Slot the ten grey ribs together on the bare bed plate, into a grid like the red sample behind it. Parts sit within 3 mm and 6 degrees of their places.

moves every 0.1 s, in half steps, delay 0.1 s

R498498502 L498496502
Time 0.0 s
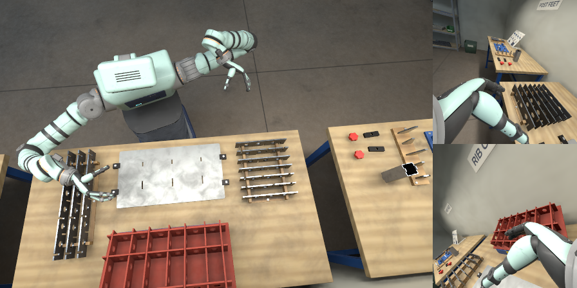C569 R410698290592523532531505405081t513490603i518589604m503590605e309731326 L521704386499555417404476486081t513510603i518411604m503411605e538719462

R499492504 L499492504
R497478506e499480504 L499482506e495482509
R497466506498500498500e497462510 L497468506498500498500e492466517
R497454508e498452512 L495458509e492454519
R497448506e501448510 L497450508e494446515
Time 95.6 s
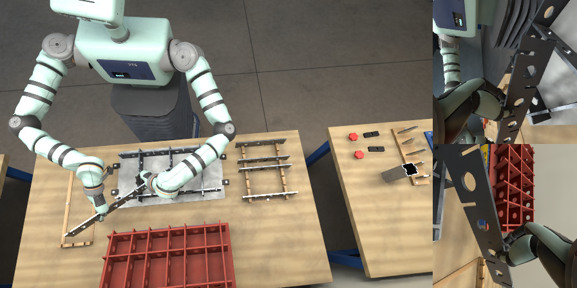C569 R391730266453582467558500419000t513532604i518545605m504545605e335686337 L428730292453582467558500418000t513467604i518454606m503454605e508703340

Lt500486494
hold
hold
B499502499
B496507495
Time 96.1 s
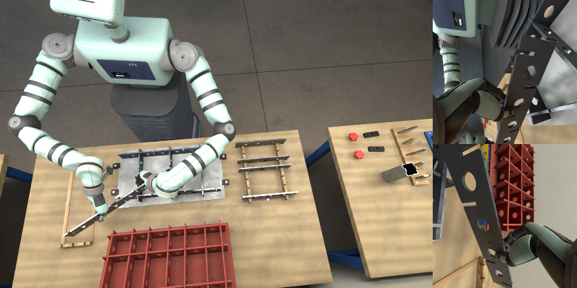C569 R391730266453582467558500419000t513532604i518545605m504545605e334686337 L428730292453582467558500418000t512467604i518455606m503454605e508703340

R501492504500500500500 B493515489
B489523483
B485531477
R509492507 L509492507500500500500 B482538472
B480544468
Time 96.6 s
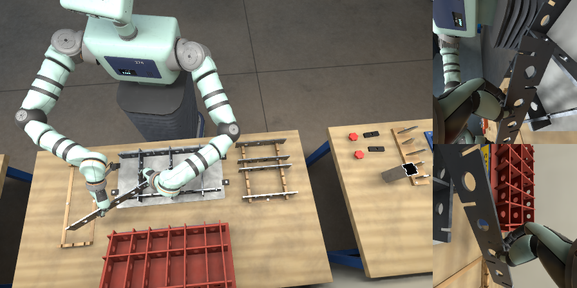C569 R392730271452582469554500416000t513532604i518545605m504545605e340686346 L431730296452582469554500416000t512467604i518455606m503454605e514703340

B477549465
L502496502 B475554461
B474558458
B473560457
B472561456
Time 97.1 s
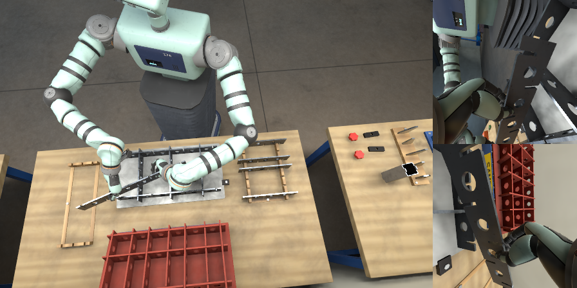C569 R401730287448582476541500409000t513532604i518545605m504545605e360686368 L443730305448582476541500409000t512467604i518455606m503454605e530703337

B472562455
Lt502486495m500505497 B473561456
B473559458
B474556460
B476553462
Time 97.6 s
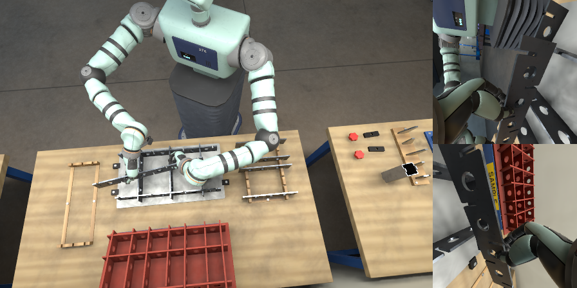C569 R414730303444582486525500403000t513532604i518545605m504545605e387686390 L459730314445582486525500403000t513467604i518455606m503454605e549703330

B478548465
B481541470
B484534475
B487528480
B490520485
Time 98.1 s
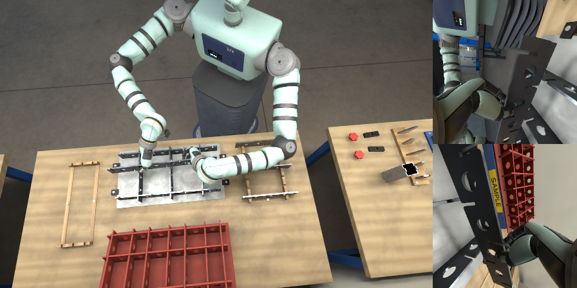C569 R426730313443582493513500401000t513532604i518545605m504545605e409686403 L471730319443582493512500401000t513467604i518455606m503454605e562703323

B494512491
hold
hold
R497498504t498513495m500496498 L497496504 B500500500
R496508502502500500500 L496508502
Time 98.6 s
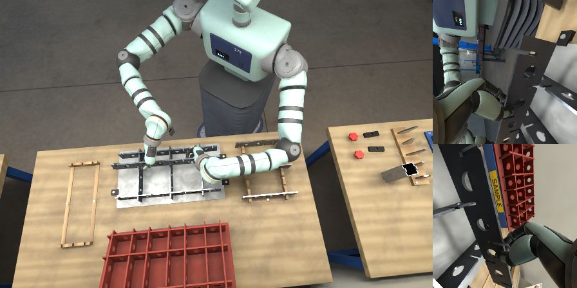C569 R428730315443582495510500400000t513532604i518545605m504545605e414686406 L474730320443582495509500400000t513467604i518455606m503454605e566703321

R498520500 L496522501502498500500
R498528500 L498530502
R500534502500498500500 L501532504
R501534504 L501534504
R501532504 L501532504
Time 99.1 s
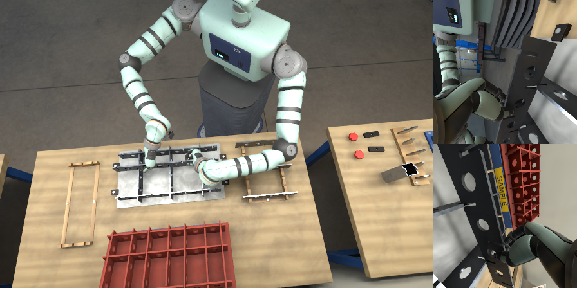C569 R427738315443582495510501401000t513532604i518545605m503545605e415690406 L472738320443582495510501401000t513467604i518455606m503454605e564707323

R501532504 L502530504
R502530504 L502530504
R501528504 L501530504
R501524504 L500524502
R501510504 L501512504
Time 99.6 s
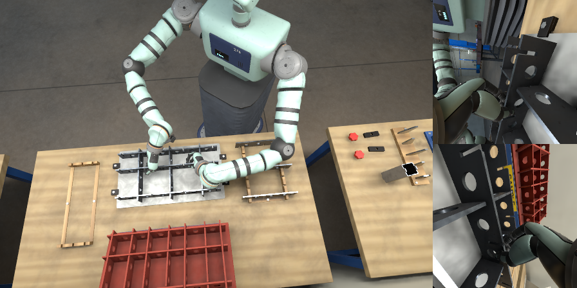C569 R427748315443582495510501401000t513532604i518545605m503545605e417696406 L472748320443582495510501401000t513468605i518455606m503454605e564712326

hold
hold
hold
R498500502t500506498i500496498m500498499 L498500502t500492497i499505498m500502499
Rt501500500i500501500m500500501 Lt500501500i500501500m500500501
Rt500499500m500501500 Li500499500m500499500
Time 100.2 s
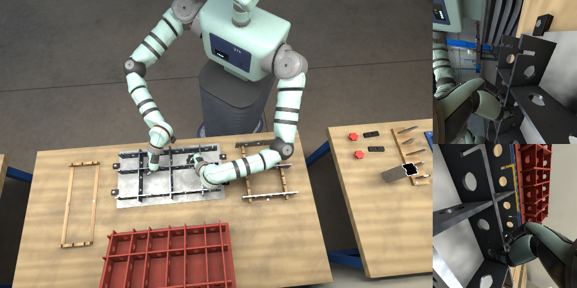C569 R427750315443582495510501401001t512532604i518545605m503545605e418697406 L472750320443582495510501401001t512468605i518455606m503454604e563713326

R498496502t500498500i500502500m500502500 L498494502t500501500i500498500m500498500
R498480502t500498500i500502500m500502499 L500478502t500501500i500497500m500497500
R502458502t500497500i500503500m500503500 L504456499500498502500t500502500i500497500m500497500
R514434500495502495500t500494500i500506500m500507500e492468497 L518430496500492502500t500506500i500492500m500493500
R524422499491504489500t500495500i500506500e492464497 L533418490500484500500m500495500
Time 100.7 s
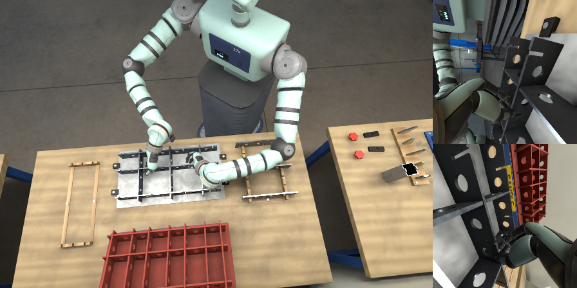C569 R427745315443582495510501401008t513529604i518549605m503549605e417695406 L473744319443582494512501401007t512471605i518452606m503451605e564711325

R538438495484506484500t500497500 L550434481502476500500i500495500
R547462492479508478500 L561458474502468502500
R551482489479508475500 L565476471502464504500
R549490490479508475500 L565482471502464502500
R549494492477508475500 L563486474502466502500
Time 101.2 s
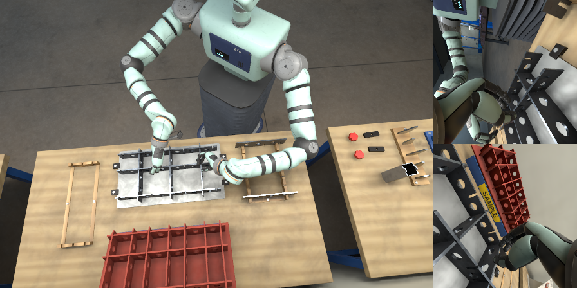C569 R439733312459590483502482402017t513525604i518554605m503554605e416692406 L488731312446581479539502408017t512476605i518446606m503446605e583705324

R550496494477506475500 L561486474502464502500
R550494494477506475500 L561484474502464502500
R547494492477508477500 L561484474502464502500e565472522
R549496492477508477500 L561486474502464502500
R549496492477508475500e522534497 L559486474502464502500
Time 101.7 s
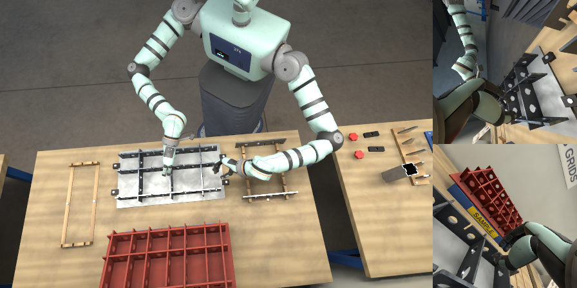C569 R452733309477592467490465407017t513525604i518554605m503554605e420701406 L504728304454581464566505425017t512476605i518446606m503446605e604699329

R549496492477508475500e524534497 L559486474502464502500
R549496492477506477500 L559484474502464502500
R546494494477506477500 L559484474500464500500
R542496495479506478500 L561486474500464500500
R532498496486506486500 L563484472502464502500
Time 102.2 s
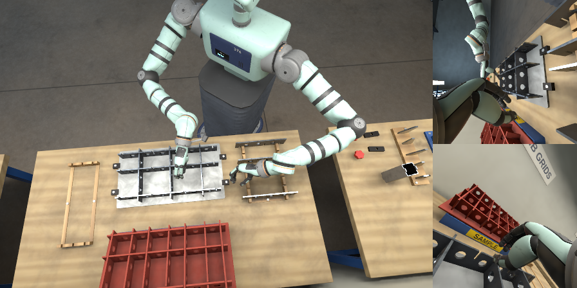C569 R468732305497585447471449419017t513525604i518554605m503554605e428712405 L523724295469581451589507456017t512476605i518446606m503446605e620689337

R520496497491504491500 L563484472502464502500
R510496501 L559486474502466502500
R502498502498500498500 L553486475500470500500
L542488481500476500500
L529490490500484500500
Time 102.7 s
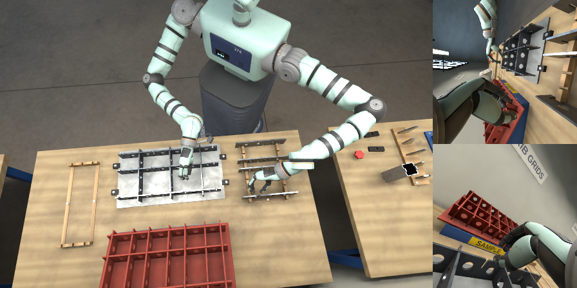C569 R472732303501582442466446423017t513525604i518554605m503554605e432716405 L540721286484582445599509486017t512476605i518446606m503446605e628673345

L514492496
L504496501
hold
hold
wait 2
R499496504 L501494504
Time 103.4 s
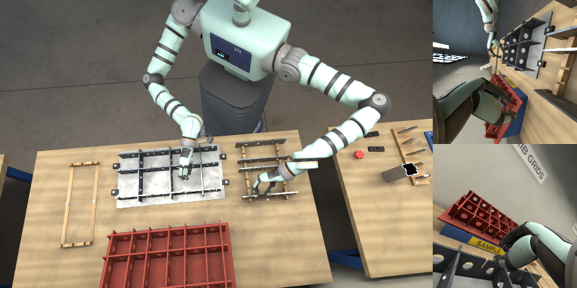C569 R472732303501582442466446423017t513525604i518554605m503554605e432716405 L543720285487582444599510491017t512476605i518446606m503446605e629668347

L501494504500498500500
R498496502
hold
hold
B500500501
B499503509
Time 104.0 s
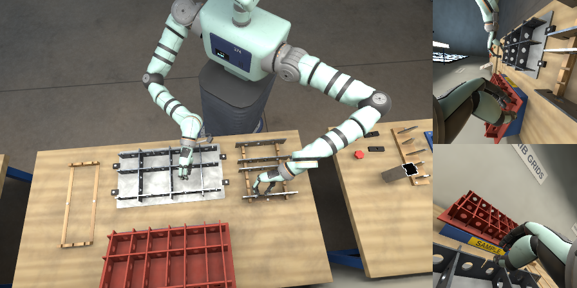C569 R472732303501582443466446423017t513525604i518554605m503554605e432716405 L543720285487582444599510491017t512476605i518446606m503446605e629667347

B497507523
B494512537
B492516550
B491518561
B490520567
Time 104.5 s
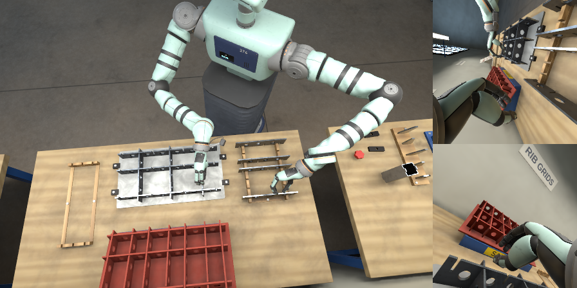C569 R492732297508582443475446420017t513525604i518554605m503554605e442716394 L564720287494582443600509502017t512476605i518446606m503446605e643667358

B490521568
B490520565
B491518558
B493515547
B495510534
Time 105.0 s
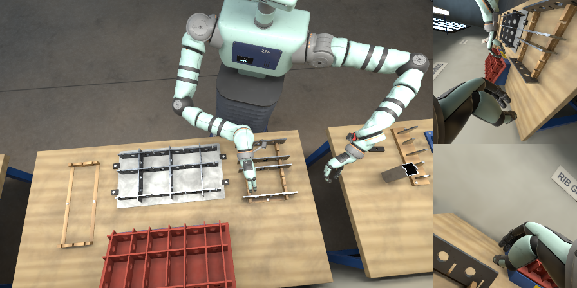C569 R541732292521582447496446416017t513525604i518554605m503554605e467716373 L613720300507582443596510527017t512476605i518446606m503446605e672667388

B497506519
hold
hold
hold
hold
